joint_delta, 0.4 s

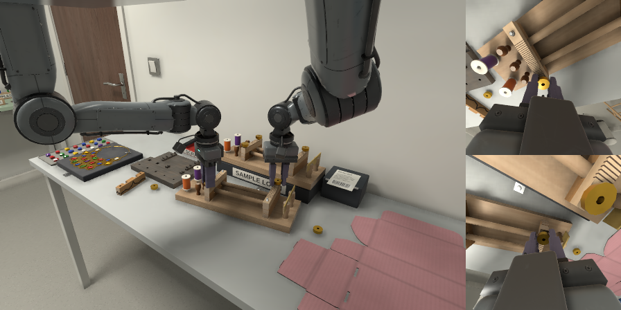R joints 35 1 -42 48 -60 -63 56, 487 -34 90, 0 0 -100, 60 -80 0, 25. L joints -8 3 -16 95 -18 -87 6, 356 134 91, 0 0 -100, -48 -88 0, 23. Torso joints 650. Base. Camera -167 -340 503, 73 53 -42, 59 -81 1

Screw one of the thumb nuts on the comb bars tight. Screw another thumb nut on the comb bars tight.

R422473622556625390822475 L536512531469202512248477 B500500500
